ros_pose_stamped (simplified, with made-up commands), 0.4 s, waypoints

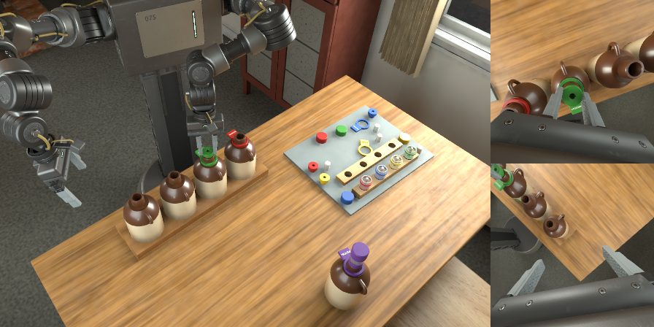R 602 -394 389, 6 25 -97, 97 -26 0, 110. L 478 -16 226, 20 -6 -98, -28 -96 0, 35. Base. Camera 1370 -266 1234, -60 26 -76, 39 92 0
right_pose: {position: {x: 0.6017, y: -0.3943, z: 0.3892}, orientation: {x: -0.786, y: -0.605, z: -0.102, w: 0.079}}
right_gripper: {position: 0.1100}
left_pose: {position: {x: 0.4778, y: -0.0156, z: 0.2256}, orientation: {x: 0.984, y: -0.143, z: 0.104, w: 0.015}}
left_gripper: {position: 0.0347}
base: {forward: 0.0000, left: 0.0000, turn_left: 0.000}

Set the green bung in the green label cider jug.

left_pose: {position: {x: 0.4780, y: -0.0149, z: 0.2222}, orientation: {x: 0.984, y: -0.143, z: 0.102, w: 0.014}}
left_gripper: {position: 0.0289}
